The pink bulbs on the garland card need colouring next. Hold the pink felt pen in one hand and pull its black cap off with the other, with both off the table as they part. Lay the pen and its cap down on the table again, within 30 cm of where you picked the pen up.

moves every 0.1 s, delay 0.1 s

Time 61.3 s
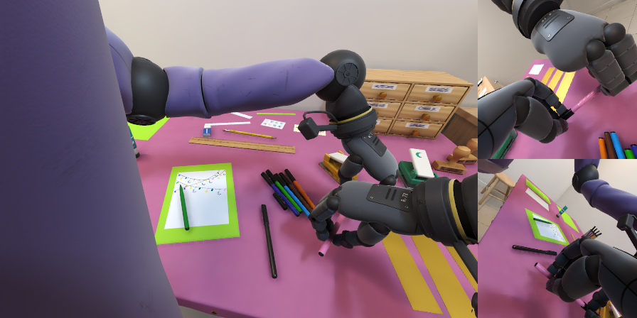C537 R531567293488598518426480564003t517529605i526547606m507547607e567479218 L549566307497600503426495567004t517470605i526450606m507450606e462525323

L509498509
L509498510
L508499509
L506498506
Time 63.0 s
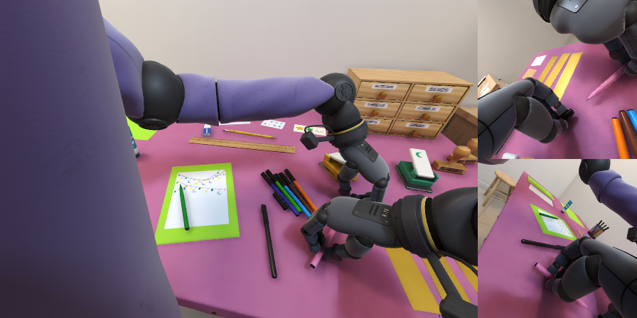C537 R529575292487598512427483566003t517529605i526547606m507547607e563485221 L554575314500600501426500567004t516470605i526450606m507450606e467526321

R500502498 L500502499
hold
Rt501515495i500489494m500495498 L499499499t501487496i500509496m500505498
Rt500505499i500496499m500498500 Lt500496499i500503499m500502500
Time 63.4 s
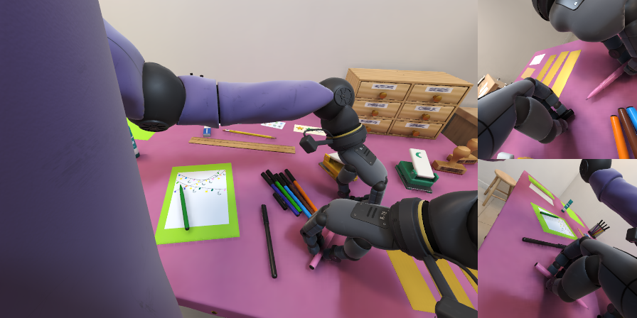C537 R530576292487598512427483566003t517529605i526548607m507548607e562486221 L554576314500600501426500567004t516470605i526450606m507450606e467526320

Rt500499500i500501500m500501500 Lt500501500i500499500m500499500
Rt500496500i500503500m500503500 Lt500503500i500497500m500497500
Rt500494500i500505499m500505499 Lt500504500i500495500m500495500
Rt500490500i500509499m500510499 Lt500506500i500493500m500493500
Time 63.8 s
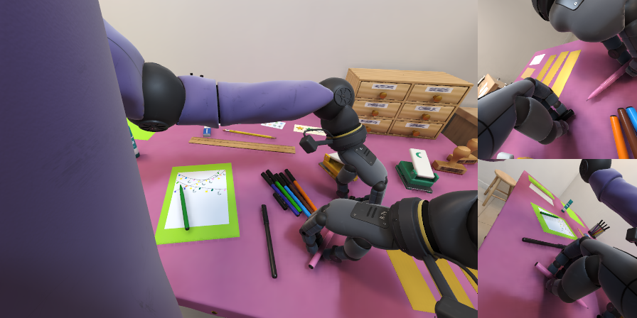C537 R529576292487598512427483566007t517528605i526551607m507551607e562486221 L554576314500600501426500567009t516472605i526448606m507448606e467526320

Rt500489500 Lt501505500
Rt500489501i500505500m500505500 Lt501503500i500497500
Rt500490501i500501500m500501500 Lm500499500
hold
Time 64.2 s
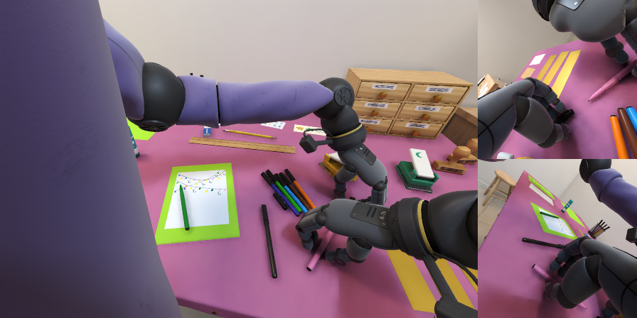C537 R529576292487598512427483566021t517522604i526559606m507559606e562486221 L554576314500600501426500567019t517477605i526442606m507442606e467526320

R501501498t499492501
Rt499492502
hold
R501501498 L500498499
R501497498 L500494499
R501492497 L500489498
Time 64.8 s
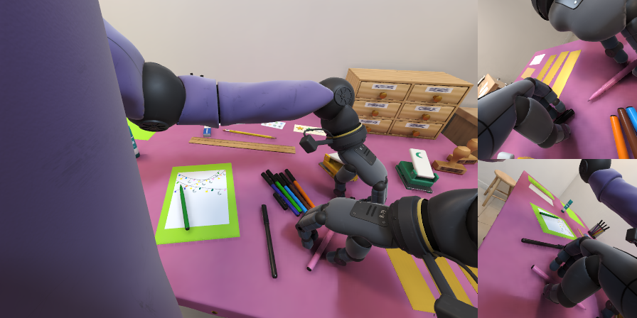C537 R529576292487598512427483566023t517520606i526558606m507558606e562486221 L554576314500600501426500567020t517477605i526442606m507442606e467526320

R500482498t499497500 L500480498
R500471498t500498499i500507500m500507500 L499471498t500506500i500494500m500494500
R499465495t500488499i500519500m500519500 L496465499t500518500i500482500m500482500
R499462490i500519500m500519500 L493462500t500519500i500481500m500481500
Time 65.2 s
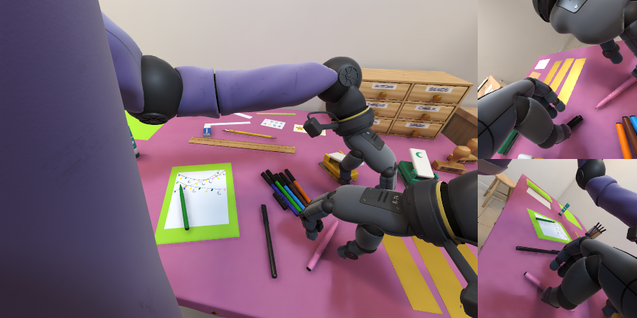C537 R530567292487599512427483566032t516514606i526562607m507562607e564479220 L554566313500600501426499567025t517480605i526439607m507439607e466524322

R500461482i500513500m500513500 L488461501499500500500t500515500
R501462475 L483463502
R501469472 L480470503
R500477472 L481477503
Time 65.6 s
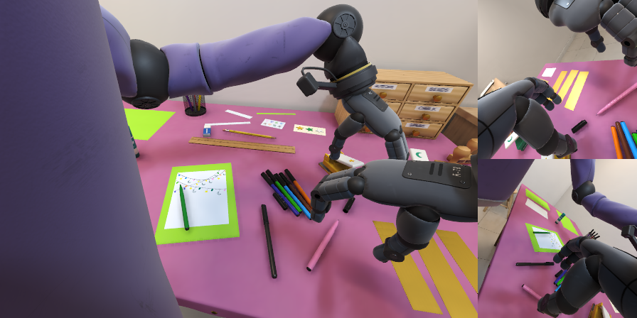C537 R530551283488599512427483566059t516503605i526578607m507578607e570463214 L548551315500600500426500567058t517497605i526423606m507423606e462520327

R500486478 L486486502
R500493486 L491493500
L495498500
hold
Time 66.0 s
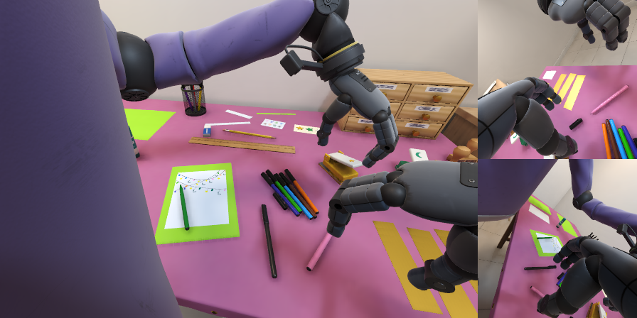C537 R530546276487599512427483566060t516502605i526578607m507578607e574456207 L543546316500600500426500567059t517498605i526423606m507423606e456518331

hold
R500499498
hold
hold
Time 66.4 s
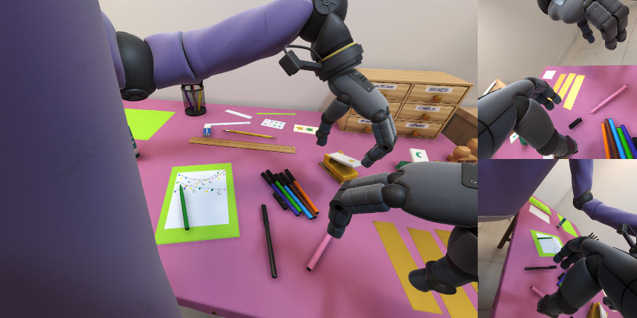C537 R530546276487599511427483566060t516502605i526578607m507578607e574456207 L543546316500600500426500567059t517498605i526423606m507423606e456518331

hold
hold
hold
hold
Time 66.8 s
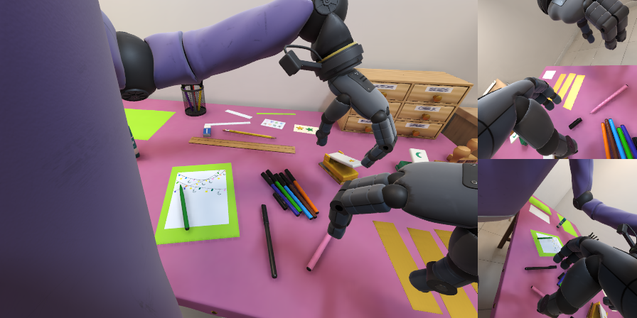C537 R531546276487599511427483566060t516502605i526578607m507578607e574456207 L543546316500600500426500567059t517498605i526423606m507423606e456518331

done
